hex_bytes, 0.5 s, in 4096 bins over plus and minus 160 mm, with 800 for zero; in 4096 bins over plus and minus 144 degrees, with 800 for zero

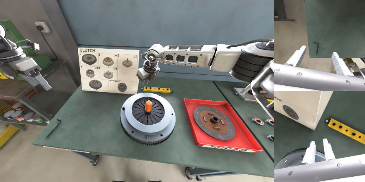R 43 361 429, -16 96 23, 84 1 54, 22. L -419 262 298, 0 100 0, 94 -1 -34, 72. Base. Head 0 45. Camera 494, 0 71 71, 100 0 0

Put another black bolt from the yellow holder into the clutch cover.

892C32BFE7B5809900CDD80080080080080080058B800800800800800
